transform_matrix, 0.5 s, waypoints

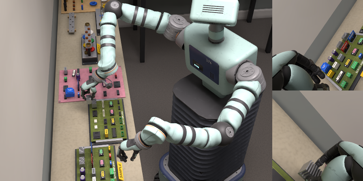R 564 -283 893, 1 -1 -100, 87 -50 2, 8, tips 13 25 104, 13 54 105, 6 37 53. L 681 200 1025, 0 0 -100, -71 70 0, 10, tips 13 -28 105, 18 -51 105, 4 -51 106. Base. Camera 1195 930 2160, -44 -59 -67, -80 60 0
right matrix: 0.500 0.866 0.010 0.564 0.866 -0.499 -0.013 -0.283 -0.007 0.015 -1.000 0.893; gripper: 0.008; thumb: 0.013 0.025 0.104; index: 0.013 0.054 0.105; middle: 0.006 0.037 0.053
left matrix: -0.703 -0.711 0.001 0.681 -0.711 0.703 0.003 0.200 -0.003 0.001 -1.000 1.025; gripper: 0.010; thumb: 0.013 -0.028 0.105; index: 0.018 -0.051 0.105; middle: 0.004 -0.051 0.106
base: 0.000 0.000 0.000

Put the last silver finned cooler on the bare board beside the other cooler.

right matrix: 0.499 0.867 0.014 0.561 0.867 -0.499 -0.008 -0.241 0.000 0.016 -1.000 0.859; gripper: 0.000; thumb: 0.014 0.037 0.100; index: 0.015 0.042 0.101
left matrix: -0.704 -0.711 0.001 0.681 -0.711 0.704 0.003 0.201 -0.003 0.001 -1.000 1.024; index: 0.018 -0.051 0.106
